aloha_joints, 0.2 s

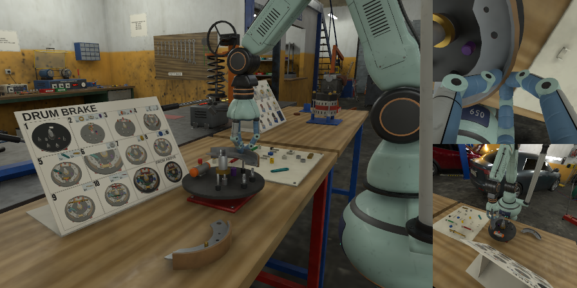R joints 1 8 123 0 41 95, 371 -8 113, 0 0 -100, -12 -99 0, 1, tips 0 -11 145, 4 5 144, -5 5 145. Torso joints 289. Base. Camera -9 787 355, 49 -83 -25, -86 -51 -1
[0.022, 0.146, 2.151, 0.002, 0.724, 1.666, 0.00, 0.000, -0.011, 0.145, 0.004, 0.005, 0.144, -0.005, 0.005, 0.145, 0.289, 0.000, 0.000, 0.000]

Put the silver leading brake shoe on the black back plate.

[0.023, 0.149, 2.153, 0.006, 0.717, 1.662, 0.35, 0.000, 0.025, 0.116, -0.033, -0.018, 0.098, 0.031, -0.019, 0.099, 0.289, 0.000, 0.000, 0.000]
